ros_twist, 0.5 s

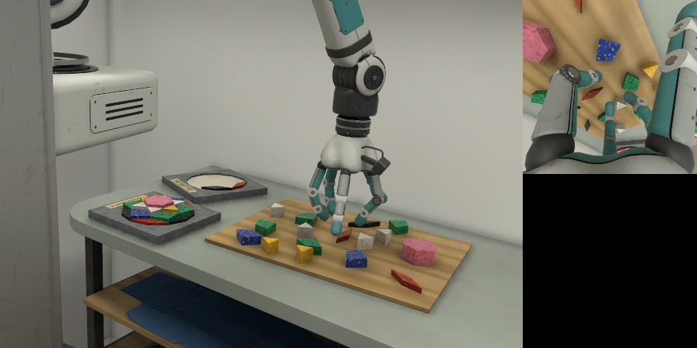R 477 -300 87, 0 0 -100, 15 99 0, 48, tips 0 -32 147, 110 -36 132, 19 26 146, -19 26 147, -109 -35 132. Base. Camera -445 -509 416, 89 36 -27, 39 -92 7

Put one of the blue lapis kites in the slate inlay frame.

twist: {linear: {x: -0.058, y: -0.077, z: -0.009}, angular: {x: 0.00, y: 0.01, z: -0.02}}
gripper: {position: 0.048}
thumb: {thumb_x: 0.000, thumb_y: 0.000, thumb_z: 0.000}
index: {index_x: 0.000, index_y: 0.000, index_z: 0.000}
middle: {middle_x: 0.000, middle_y: 0.000, middle_z: 0.000}
ring: {ring_x: 0.000, ring_y: 0.000, ring_z: 0.000}
little: {little_x: 0.000, little_y: 0.000, little_z: 0.000}
cmd_vel: {linear: {x: 0.000, y: 0.000}, angular: {z: 0.000}}
